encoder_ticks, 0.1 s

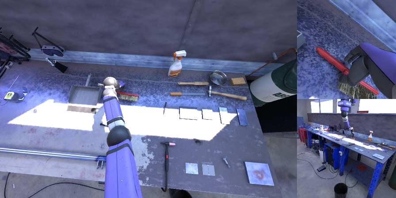R joints -27 43 42 16 -63 17, 601 284 931, -26 10 -96, 96 -5 -26, 44, tips 15 18 121, 21 77 123, 4 77 123, -13 77 119, -28 80 107. Torso joints 429. Base. Head 5 69. Camera 256 4 1686, 36 3 -93, 8 -100 0
1739,2533,2527,2232,1334,2240,44,15,18,121,21,77,123,4,77,123,-13,77,119,-28,80,107,429,0,0,2048,2100,2830

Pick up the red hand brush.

1740,2536,2507,2223,1349,2249,45,15,18,121,21,77,123,4,77,123,-13,77,119,-27,79,107,429,0,0,2048,2100,2830
